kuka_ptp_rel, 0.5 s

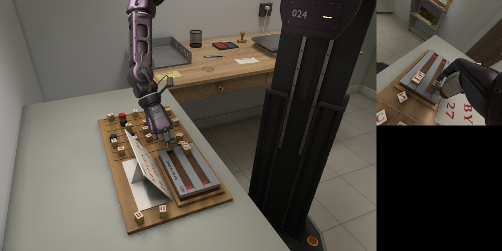R joints 63 71 -115 95 -40 23 103, 344 -269 90, -17 12 -98, 58 82 0, 5, tips 13 26 105, 13 49 105, 6 38 53, -9 36 47, -18 35 42. Torso joints 821. Base. Camera 874 130 591, -70 -44 -56, -54 84 0

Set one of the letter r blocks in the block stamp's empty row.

PTP_REL {A1 -6.23, A2 -2.41, A3 4.06, A4 -3.73, A5 4.89, A6 -1.63, A7 -5.16}
GRIP(0.0)
